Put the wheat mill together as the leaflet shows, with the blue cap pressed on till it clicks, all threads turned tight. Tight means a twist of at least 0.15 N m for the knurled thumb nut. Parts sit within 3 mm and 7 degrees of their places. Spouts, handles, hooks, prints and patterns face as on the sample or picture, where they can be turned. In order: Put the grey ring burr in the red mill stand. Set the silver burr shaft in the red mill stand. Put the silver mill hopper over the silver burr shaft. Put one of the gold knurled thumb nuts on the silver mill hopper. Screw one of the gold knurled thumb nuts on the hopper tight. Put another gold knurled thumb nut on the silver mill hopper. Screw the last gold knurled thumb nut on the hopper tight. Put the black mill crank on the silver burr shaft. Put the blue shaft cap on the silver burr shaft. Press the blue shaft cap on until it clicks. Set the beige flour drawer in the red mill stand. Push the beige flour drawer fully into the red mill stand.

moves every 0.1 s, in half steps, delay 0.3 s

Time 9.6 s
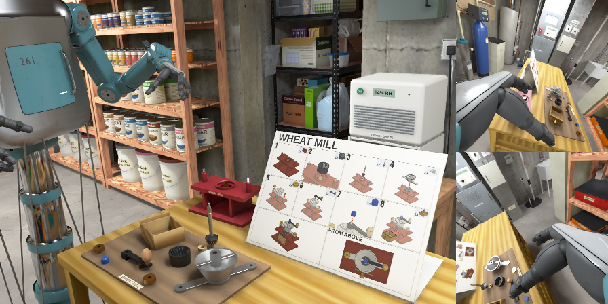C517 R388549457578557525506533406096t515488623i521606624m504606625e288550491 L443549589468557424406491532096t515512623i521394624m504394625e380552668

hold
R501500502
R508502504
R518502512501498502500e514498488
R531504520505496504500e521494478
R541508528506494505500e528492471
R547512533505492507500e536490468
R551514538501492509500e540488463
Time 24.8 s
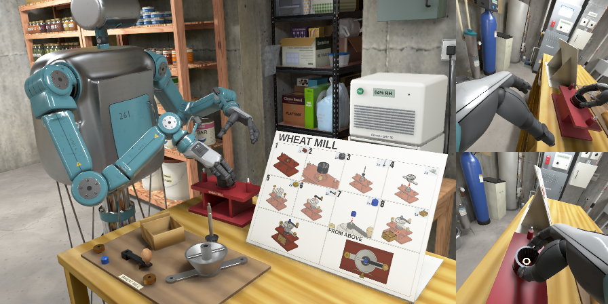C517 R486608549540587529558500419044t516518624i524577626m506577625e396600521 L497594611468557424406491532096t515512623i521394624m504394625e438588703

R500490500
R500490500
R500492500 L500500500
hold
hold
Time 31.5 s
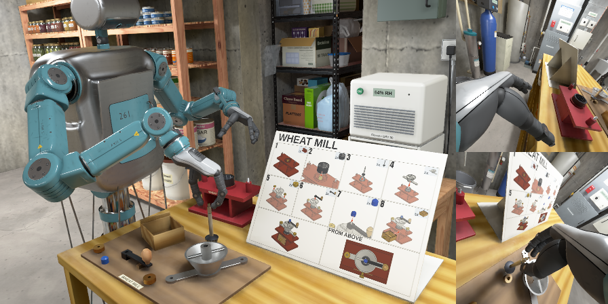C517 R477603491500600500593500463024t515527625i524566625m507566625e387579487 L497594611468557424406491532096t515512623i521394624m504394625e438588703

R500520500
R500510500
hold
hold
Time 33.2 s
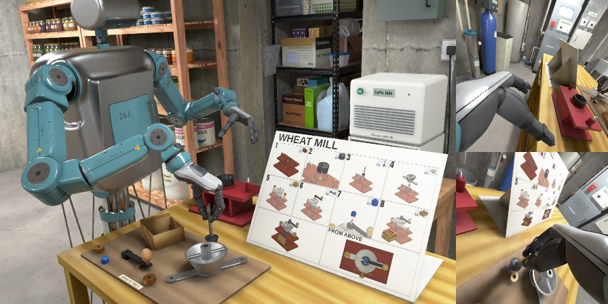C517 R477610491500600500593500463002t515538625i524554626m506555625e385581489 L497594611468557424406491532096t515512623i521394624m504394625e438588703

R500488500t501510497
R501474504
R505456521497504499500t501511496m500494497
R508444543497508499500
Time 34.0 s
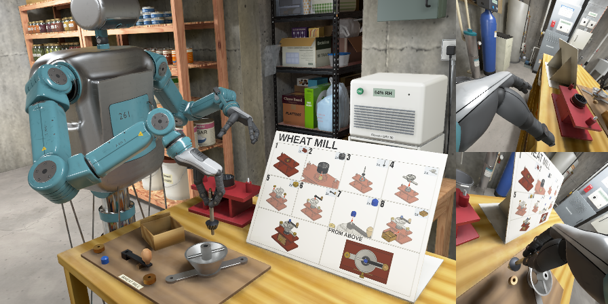C517 R479599499501600499591499459000t516540624i524553625m506555625e392580490 L497594611468557424406491532096t515512623i521394624m504394625e438588703

R515452596500514500500t501513495
R514454595500514500500e580482549
R517454598500512500500e581436515
R517456598503512501500e581386483
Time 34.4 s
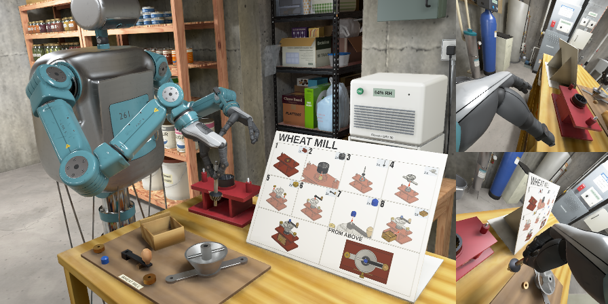C517 R482588519501600498586498450000t516542623i524552625m506555625e408580499 L497594611468557424406491532096t515512623i521394624m504394625e438588703

R513462593504514502500e579368487
R511472587504514502500e570386513
R510488571503512501500e550428526
R507506549503508501500e530468526
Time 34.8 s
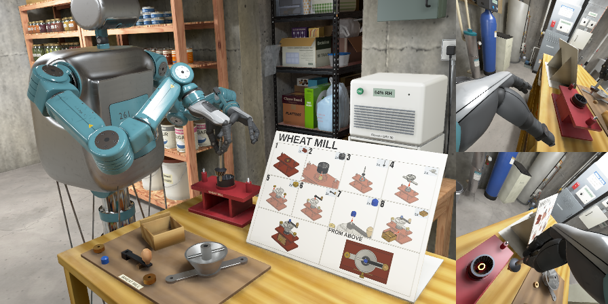C517 R485580539500600498581499442000t516542623i524552625m506554625e425561500 L497594611468557424406491532096t515512623i521394624m504394625e438588703

R503520525e511492512
R501524509
R500516500
hold
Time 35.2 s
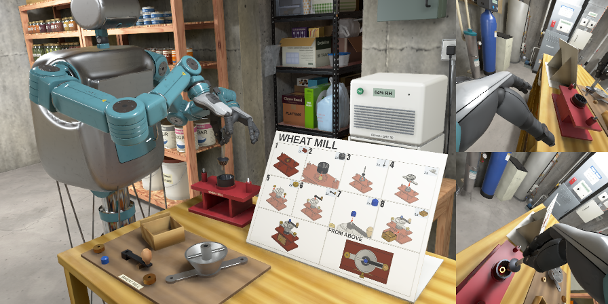C517 R486580550500600500578500437000t516542623i524552625m506554625e432551505 L497594611468557424406491532096t515512623i521394624m504394625e438588703

hold
hold
R498504501499494498500e499488491
R497510502497486495500e493484483
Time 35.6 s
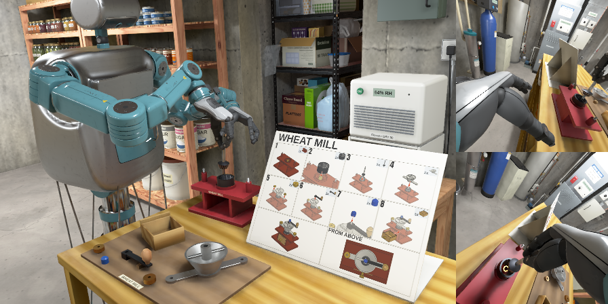C517 R486582550500600500578500437000t516542623i524552625m506554625e432552504 L497594611468557424406491532096t515512623i521394624m504394625e438588703

R496516501494478492500e487484475
R494520502492472488500e482492474
R494522502492470488500e479500473
R497520502493472490500
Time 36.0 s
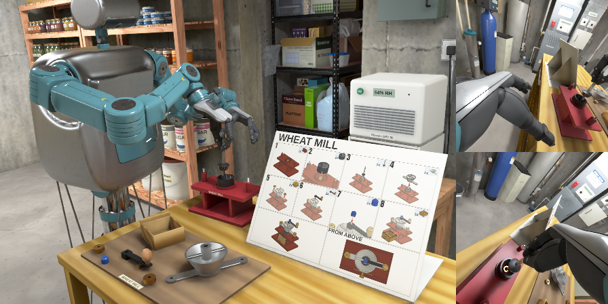C517 R486584550503600498583496444000t516542623i524552625m506554625e430550501 L497594611468557424406491532096t515512623i521394624m504394625e438588703

R497518502497482495500
R498518501499492498500
R500518500
R500520500
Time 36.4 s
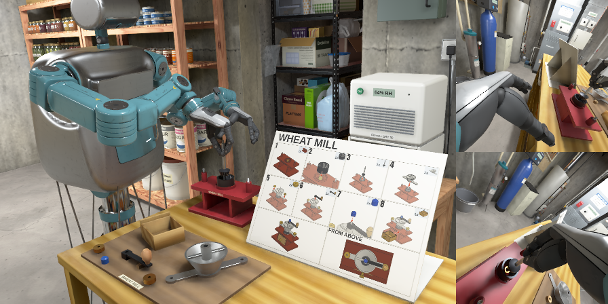C517 R485589551511599494591488461000t516542623i524552625m506554625e427551497 L497594611468557424406491532096t515512623i521394624m504394625e438588703

R499524498498500501500
R499526498
R498518501
R498510501
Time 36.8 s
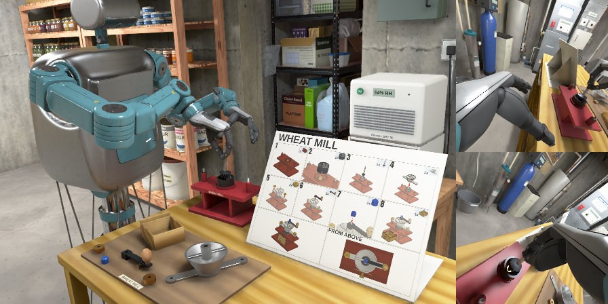C517 R486592551511599493592487462000t516547621i524551624m505552624e426552497 L497594611468557424406491532096t515512623i521394624m504394625e438588703

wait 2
R500502500
R500498500
R502496499
R503494498
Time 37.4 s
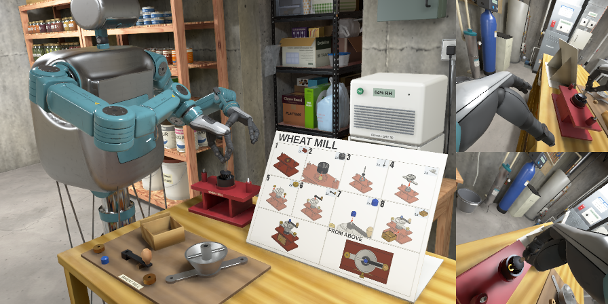C517 R486593551511599493592487462000t515547621i524551625m505552624e426553497 L497594611468557424406491532096t515512623i521394624m504394625e438588703

hold
hold
R502498499
hold
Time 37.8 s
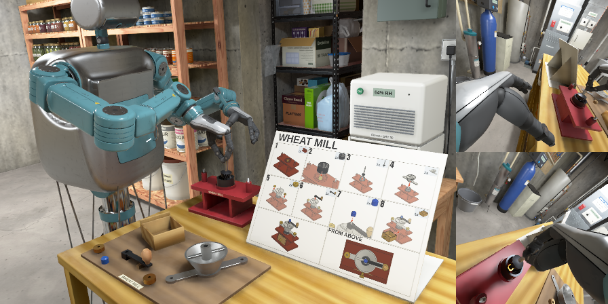C517 R486593550511599493592488462000t516548621i524551624m505552624e426553497 L497594611468557424406491532096t515512623i521394624m504394625e438588703

hold
R496498498
R493496497
R491496497
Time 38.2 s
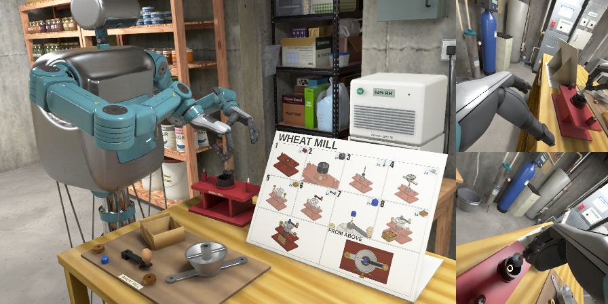C517 R486592550511599493592488462000t515548621i524551625m505552624e426553497 L497594611468557424406491532096t515512623i521394624m504394625e438588703

R491498497
R491500497
R491500497
hold
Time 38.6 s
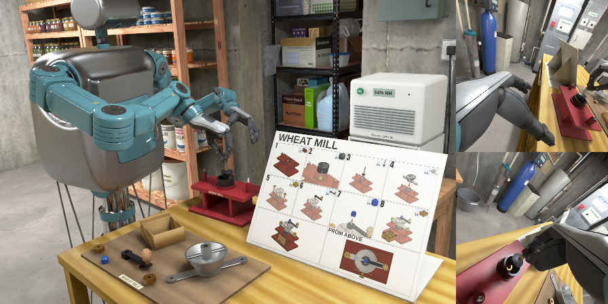C517 R485592549511599493592488462000t515548621i524551625m505552624e425553496 L497594611468557424406491532096t515512623i521394624m504394625e438588703

hold
hold
R501500502
R503502501
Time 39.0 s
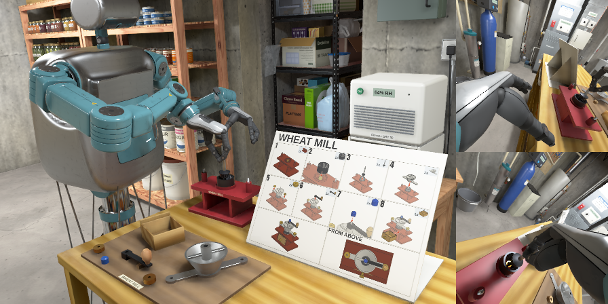C517 R483592549511599493592488462000t515548621i524551625m505552624e424553495 L497594611468557424406491532096t515512623i521394624m504394625e438588703

R503508501
R500512500
R499512503
R499512506
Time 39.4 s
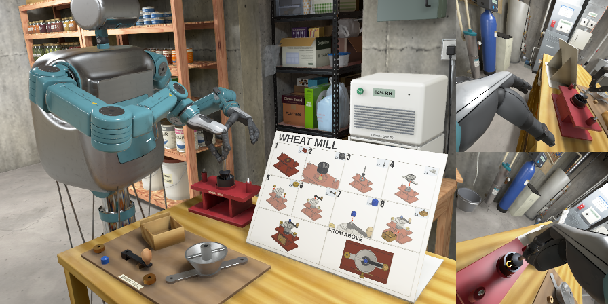C517 R484592549511599493592488462000t515548621i524551625m505552624e424553495 L497594611468557424406491532096t515512623i521394624m504394625e438588703

R500512507502496499500
R499512506500492500500
R497512502500488500500
R498512501500488500500e489496488
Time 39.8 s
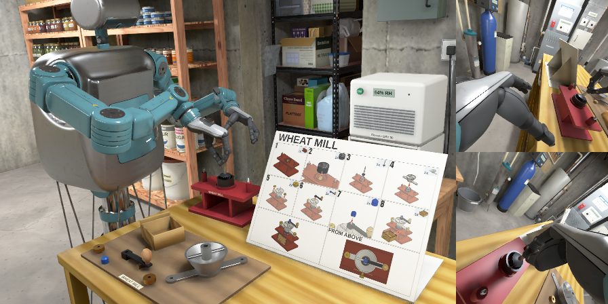C517 R484595550511599493592488462000t515548621i524551625m505552624e424555496 L497594611468557424406491532096t515512623i521394624m504394625e438588703

R500508500500492500500e493494490
R498504501500496500500
hold
R500504500
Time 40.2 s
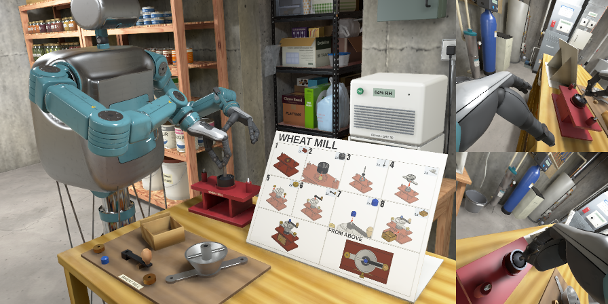C517 R483597550512599494594487469000t515548621i524551625m505552624e422554494 L497594611468557424406491532096t515512623i521394624m504394625e438588703

hold
Rt501503499i498497499m500498499
Rt501491502i499507501m501507501
R500502500t500477503i502517501m501516501
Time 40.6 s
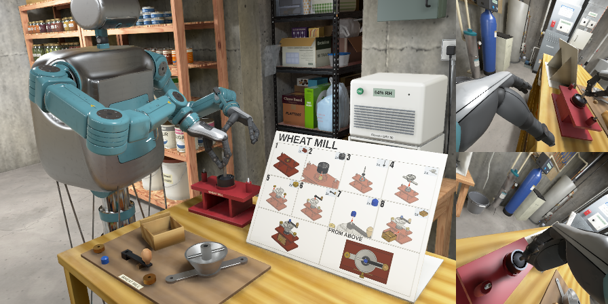C517 R483597550512599494595487470000t515548621i524551625m505552624e422554494 L497594611468557424406491532096t515512623i521394624m504394625e438588703

Rt500473503i501518501m501516501
Ri501517500m501519501
Ri500515499m501516500
Ri498512499m501512500
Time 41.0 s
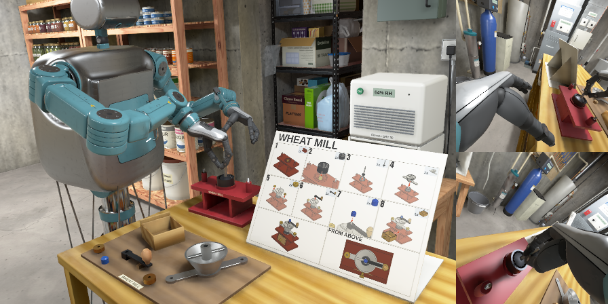C517 R483598551512599494595487471012t515534624i525561625m506561624e422555494 L497594611468557424406491532096t515512623i521394624m504394625e438588703

Ri498502500m500501500
Ri499497501m500496501
Ri500495501m500495501
hold
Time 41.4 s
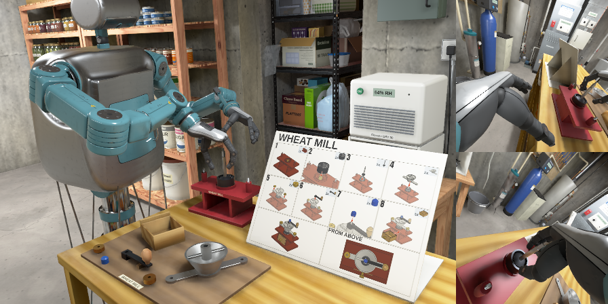C517 R483598550511599494595487470043t515521624i524578625m507579625e422555494 L497594611468557424406491532096t515512623i521394624m504394625e438588703

hold
hold
R502488499
R503474498
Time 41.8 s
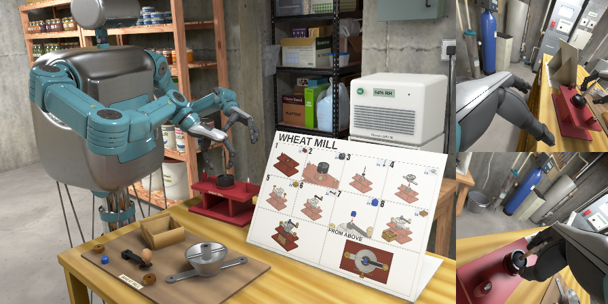C517 R483598550511599494595487470039t515520624i524573626m507574626e422555494 L497594611468557424406491532096t515512623i521394624m504394625e438588703

R506456498
R508444497
R508440497
R507444493
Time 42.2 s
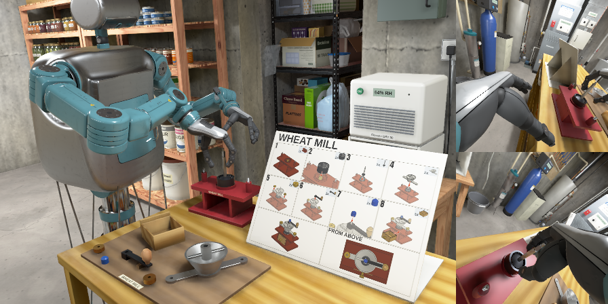C517 R484594550511599494595487470038t515520624i524573626m507574626e423552494 L497594611468557424406491532096t515512623i521394624m504394625e438588703

R502464472e488474479
R496484445500502500500e467480462
R489506418494510502500
R486520403489518505500
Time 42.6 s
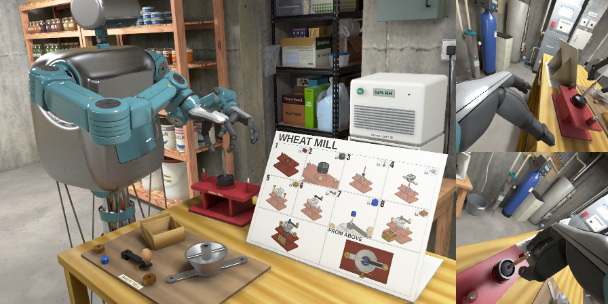C517 R485582549512599494595487470038t515520624i524573626m507573626e423546492 L497594611468557424406491532096t515512623i521394624m504394625e438588703

R486530398484524509500
R488532399482528510500
R488534399482530510500e473500482
R488536399482528510500e474498484
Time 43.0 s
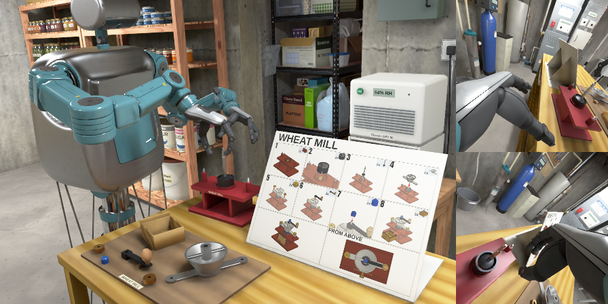C517 R483584531508599488592488463038t515520624i524573626m507573626e414546484 L497594611468557424406491532096t515512623i521394624m504394625e438588703

R488536399485528510500e476500487
R488538399486528512500
R490538398486528515500
R491540399486528515500
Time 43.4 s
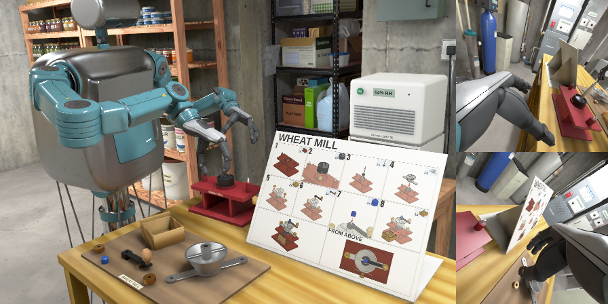C517 R480591509498597476584489446038t515520624i524573626m507574626e409546481 L497594611468557424406491532096t515512623i521394624m504394625e438588703

R491540399487528514500
R492542401489528515500e504506502
R494540410490524514500e509504506
R495536423492520513500
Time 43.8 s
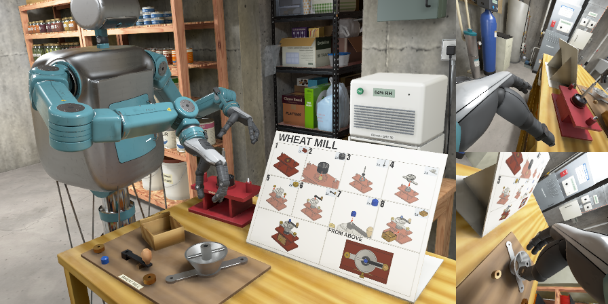C517 R478599488482593469572491431038t515520624i524573626m507574626e407548480 L497594611468557424406491532096t515512623i521394624m504394625e438588703

R496532449494514509500
R497528475496508505500
R500514493
hold
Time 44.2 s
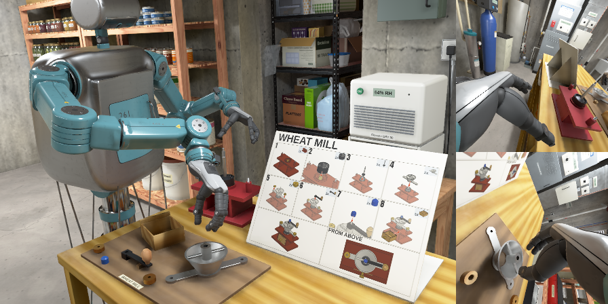C517 R476607470467589468560493420038t515520624i524573626m507574626e409550482 L497594611468557424406491532096t515512623i521394624m504394625e438588703

R500500500
hold
hold
R501508502
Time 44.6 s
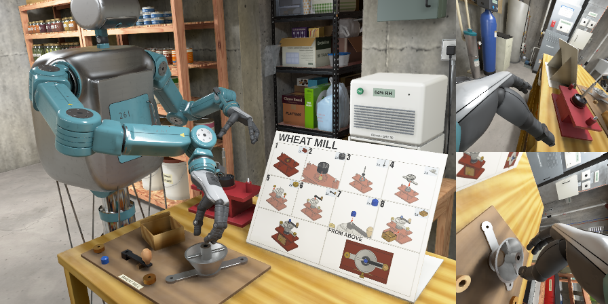C517 R475610468466588467559493419038t515520624i524573626m507574626e409551482 L497594611468557424406491532096t515512623i521394624m504394625e438588703

R502516503
R501528502
R500532500
R500530500
R501522502
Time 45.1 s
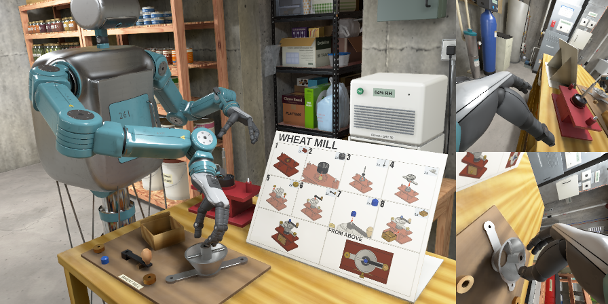C517 R476613468466588467559493419038t515520624i524573626m507574626e410552483 L497594611468557424406491532096t515512623i521394624m504394625e438588703

R501512502502500499500
R500504500
hold
hold
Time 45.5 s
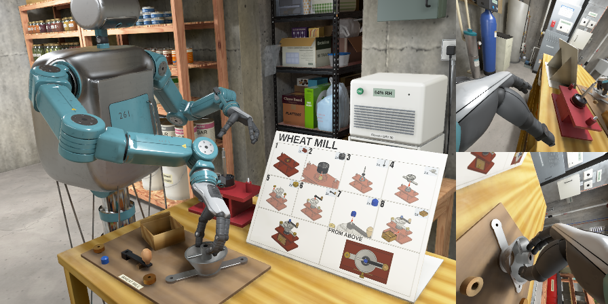C517 R476618469466588468558493419038t515520624i524573626m507574626e410555484 L497594611468557424406491532096t515512623i521394624m504394625e438588703

hold
Rt500504500i500494500m500494500
hold
Rt500504500i500494500m500494500
Rt500504500i500494500m500494500
Rt500504500i500494500m500494500
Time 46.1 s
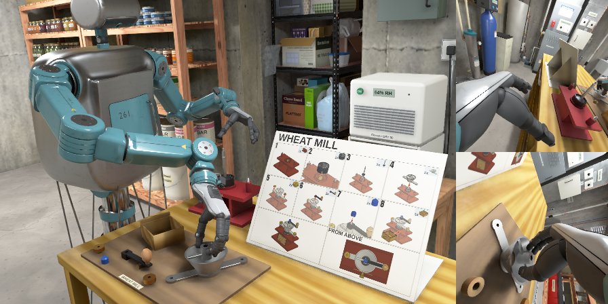C517 R476618468466588468558493419033t515522624i524570626m507570626e410555484 L497594611468557424406491532096t515512623i521394624m504394625e438588703

Rt500504500i500494500m500494500
Rt500504500i500500499m500494499
Rt500505500m500494499
Rt500504499i499495499m500497499
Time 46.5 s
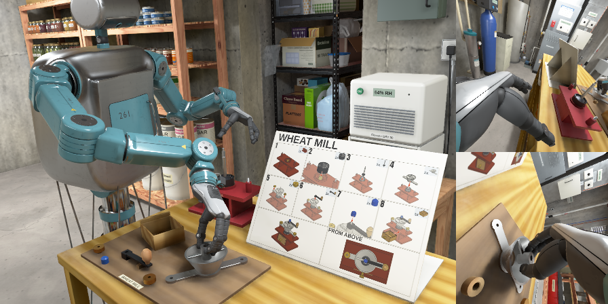C517 R476618468466588468558493419022t515526624i524563626m507563626e410555484 L497594611468557424406491532096t515512623i521394624m504394625e438588703

Rt501513496i499490498m499493497
Rt501514495m499492496
Rt501517495i499491498m499492496
R500492500t502518494i498491497m500492496
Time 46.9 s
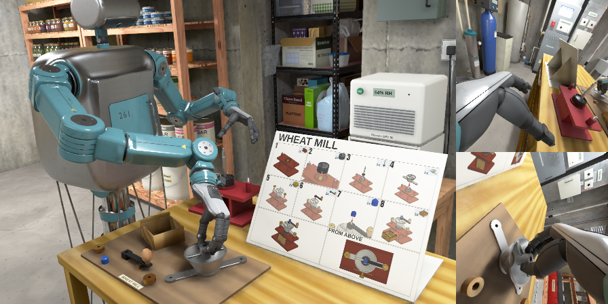C517 R476618468466588468558493419018t515528625i524561625m507561626e410555484 L497594611468557424406491532096t515512623i521394624m504394625e438588703

R500478500t502517495
R501464509500492500500
R503454525500478500500e487472482
R503450539498466501500t502519494i498490497
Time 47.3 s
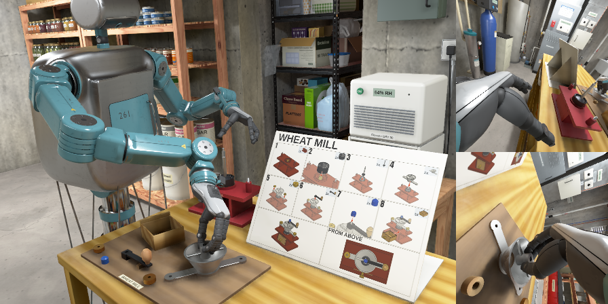C517 R476616468466588468559493419015t515529624i524560625m507559625e410554484 L497594611468557424406491532096t515512623i521394624m504394625e438588703

R503450547498462501500t502521493i498489496m499491496
R505452550500460500500t502524492i498488496m499490496
R504456551501460502500t502525491i498487495m499489495
R505456553501460502500
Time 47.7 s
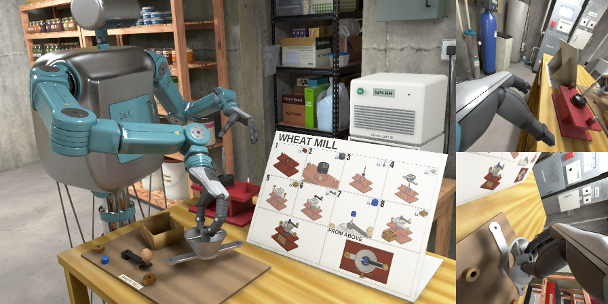C517 R476607475473588461574493433015t515529624i524560625m507559625e406549480 L497594611468557424406491532096t515512623i521394624m504394625e438588703

R505458553500462500500
R505458553500462500500
R503460554500462500500e489474491
R503460554500460500500
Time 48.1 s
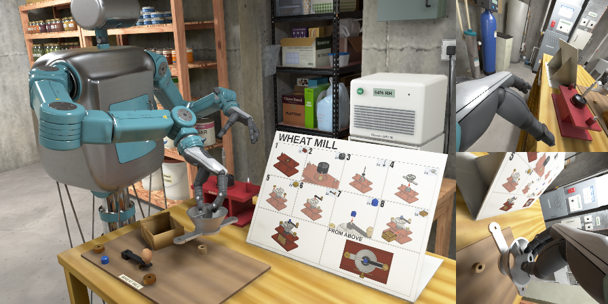C517 R478598486486588455590493457015t515530624i524560625m506559625e403545477 L497594611468557424406491532096t515512623i521394624m504394625e438588703

R503460554500460500500
R505460553500462500500
R506462554501462502500
R506462554500462500500
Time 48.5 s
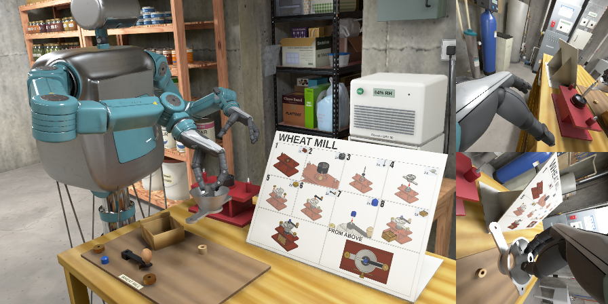C517 R479589497499588452599493485015t515530624i524560625m506559625e400540476 L497594611468557424406491532096t515512623i521394624m504394625e438588703

R504462555500460500500
R503462554500460500500
R503464554500460500500e500476500
R504464555502462499500e499476498
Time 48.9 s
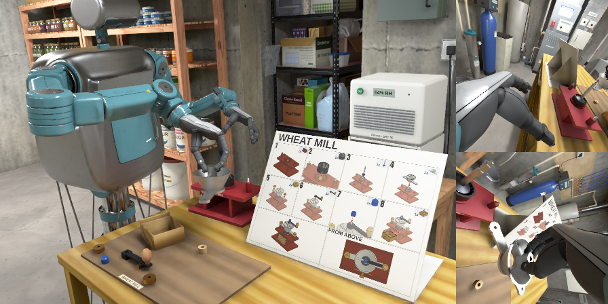C517 R481581508512588453599493513015t515530624i524560625m506559625e400537475 L497594611468557424406491532096t515512623i521394624m504394625e438588703

R504464555503462501500e504478502
R505466557501460502500e506482501
R507468556500460500500e511484505
R507468556500460500500e511482505
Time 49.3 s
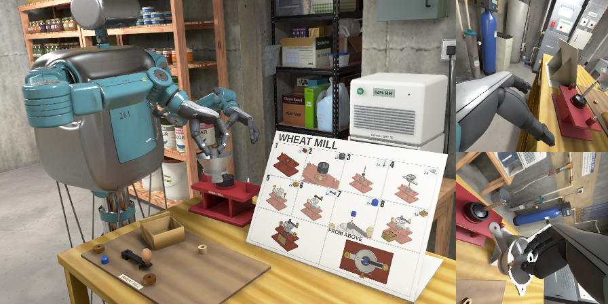C517 R482574520525588459591493540015t515530624i524560625m506559625e400532475 L497594611468557424406491532096t515512623i521394624m504394625e438588703

R505470557502460499500e512482506
R507472559502460499500
R507476559500462500500t504524491i497486494m499490495
R508482560501462502500
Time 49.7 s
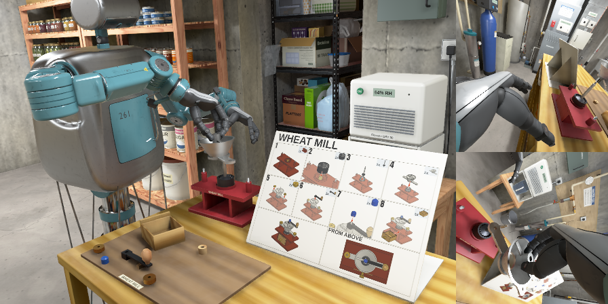C517 R484568532536588468576493565015t515530624i524560625m506559625e402528476 L497594611468557424406491532096t515512623i521394624m504394625e438588703

R508494560501460502500
R506512551502464499500
R504534534502470499500
R500546514500478500500
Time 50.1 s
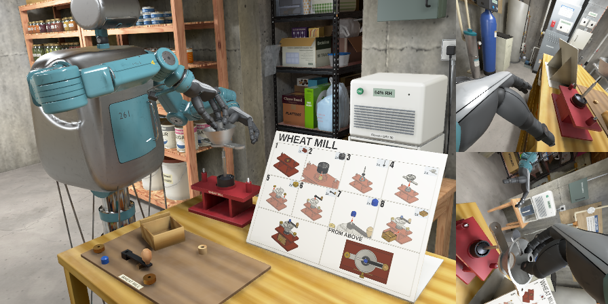C517 R485564545543588479555493583014t516530624i524560625m506559625e407527479 L497594611468557424406491532096t515512623i521394624m504394625e438588703

R499542506
R498528501
hold
R500502500
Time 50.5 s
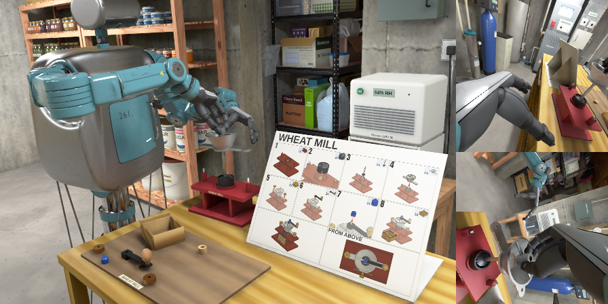C517 R486572550546588487541493591014t516530624i524560625m506559625e409531480 L497594611468557424406491532096t515512623i521394624m504394625e438588703

Rt502523491m500491496
hold
hold
R502500499502498506500
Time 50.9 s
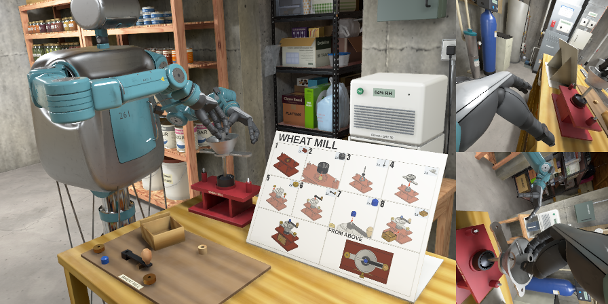C517 R486574550546588487541493591014t516530624i524560625m506559625e409532480 L497594611468557424406491532096t515512623i521394624m504394625e438588703

R503504501504494512500
R504510499504494512500e508492504
R503516501502494511500
R502522499
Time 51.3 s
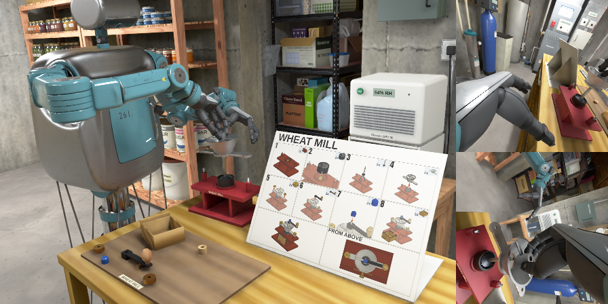C517 R486575550542590489539493592015t515530624i524560625m506559625e410532480 L497594611468557424406491532096t515512623i521394624m504394625e438588703

R500532500
R500538500
R500542500
R500536500
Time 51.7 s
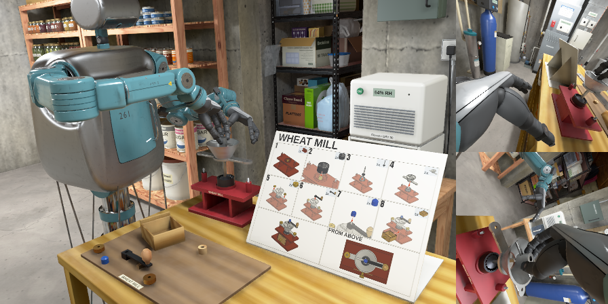C517 R486580550538592491537494593015t515530624i524560625m506559625e411533481 L497594611468557424406491532096t515512623i521394624m504394625e438588703

R498526501
R500512500
Rt502523492i497485494
hold
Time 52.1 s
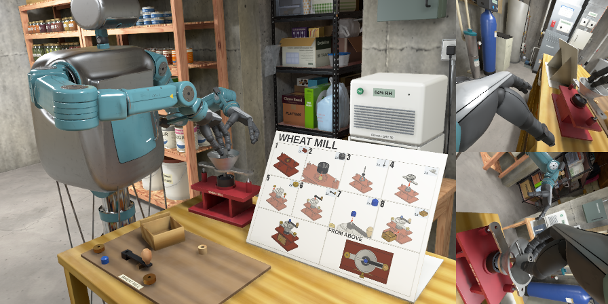C517 R486587550538592491537494593015t515530624i524560625m506559625e411537481 L497594611468557424406491532096t515512623i521394624m504394625e438588703

hold
R499502498502502499500
R497508499503504498500
R497514499
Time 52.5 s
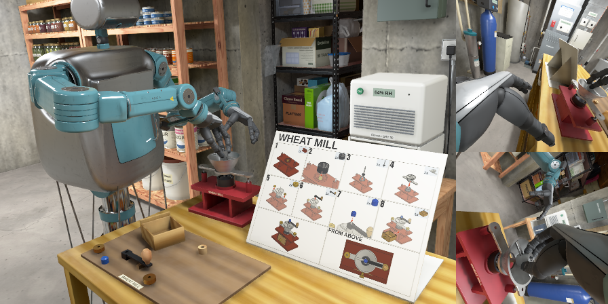C517 R487588550538592491537494593015t515530624i525560625m506559625e411538481 L497594611468557424406491532096t515512623i521394624m504394625e438588703

R498516501
R498516501
R497514502
R498508501
